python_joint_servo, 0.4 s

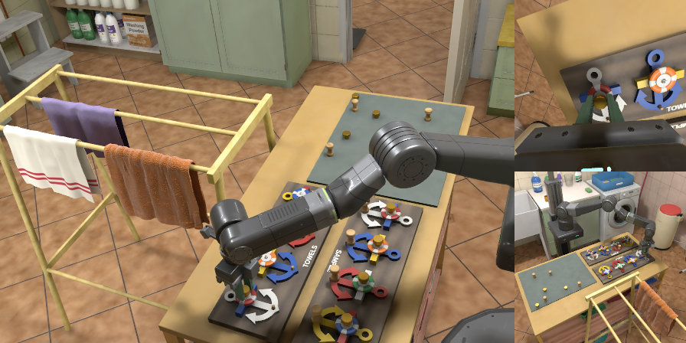R joints -39 78 23 0 79 50, 685 431 66, 0 0 -100, -18 -98 0, 24. Torso joints 537. Base. Camera 199 1127 1109, 39 -67 -64, -90 -41 -12
arm.servo_j([-0.689, 1.355, 0.405, -0.001, 1.380, 0.869])
arm.gripper.move(0.024)
torso.move(0.537)
base.move(0.000, 0.000, 0.000)

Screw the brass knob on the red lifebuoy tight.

arm.servo_j([-0.688, 1.355, 0.406, 0.001, 1.381, 1.795])
arm.gripper.move(0.018)
